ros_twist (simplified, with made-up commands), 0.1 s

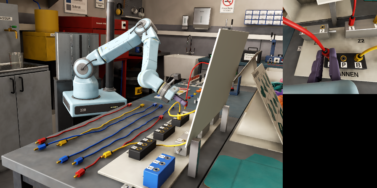R 619 299 92, 64 61 -46, 69 -72 0, 13. Camera 1506 -349 393, -87 43 -24, 43 90 4

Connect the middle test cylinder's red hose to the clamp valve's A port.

twist: {linear: {x: 0.001, y: -0.003, z: -0.021}, angular: {x: 0.00, y: 0.00, z: 0.00}}
gripper: {position: 0.000}
